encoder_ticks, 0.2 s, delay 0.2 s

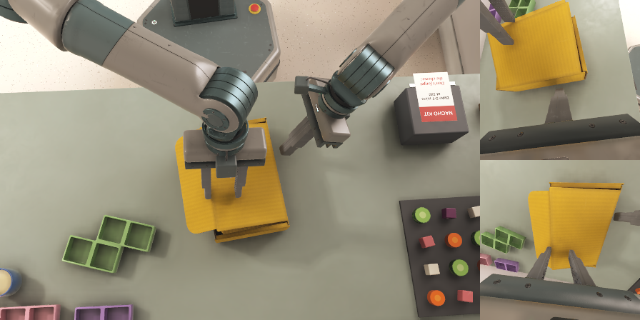R joints 113 8 -112 69 -79 78 62, 764 -31 126, 28 -9 -96, 9 99 -7, 45. L joints 110 37 -115 96 113 -49 -41, 680 119 47, 17 -44 -88, -98 -3 -18, 0. Torso joints 528. Base. Camera 922 -28 899, -26 5 -96, 16 99 1
3338,2135,779,2827,1154,2936,2755,45,3298,2472,738,3145,3338,1488,1579,0,528,0,0,2048

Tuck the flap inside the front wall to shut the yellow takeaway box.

3257,2139,834,2608,1183,2869,2560,0,3429,2429,647,3363,3183,1496,1862,0,528,0,0,2048
